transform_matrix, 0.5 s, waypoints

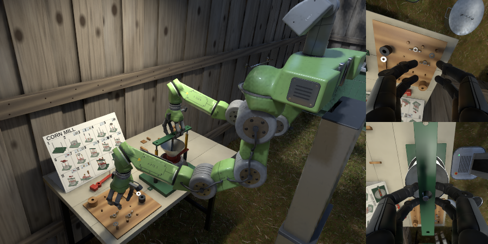R 582 0 265, 0 0 -100, -100 -1 0, 27, tips 18 -21 146, 18 22 146, -18 22 146, -18 -21 146. L 503 395 131, 13 3 -99, -26 97 -1, 36, tips 18 26 146, 18 -26 146, -18 -26 147, -18 26 146. Base. Camera -178 856 932, 56 -69 -46, -75 -66 7
right matrix: 0.014 -1.000 -0.003 0.582 -1.000 -0.014 -0.004 0.000 0.004 0.003 -1.000 0.265; gripper: 0.027; thumb: 0.018 -0.021 0.146; index: 0.018 0.022 0.146; middle: -0.018 0.022 0.146; ring: -0.018 -0.021 0.146
left matrix: -0.957 -0.260 0.132 0.503 -0.258 0.966 0.030 0.395 -0.135 -0.005 -0.991 0.131; gripper: 0.036; thumb: 0.018 0.026 0.146; index: 0.018 -0.026 0.146; middle: -0.018 -0.026 0.147; ring: -0.018 0.026 0.146
base: 0.000 0.000 0.000

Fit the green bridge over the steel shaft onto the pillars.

right matrix: 0.013 -1.000 0.002 0.583 -1.000 -0.013 -0.012 -0.001 0.012 -0.002 -1.000 0.256; gripper: 0.012; thumb: 0.018 0.006 0.133; index: 0.018 -0.016 0.126; middle: -0.018 -0.016 0.126; ring: -0.018 0.016 0.126
left matrix: -0.957 -0.260 0.132 0.502 -0.258 0.966 0.030 0.395 -0.136 -0.005 -0.991 0.132
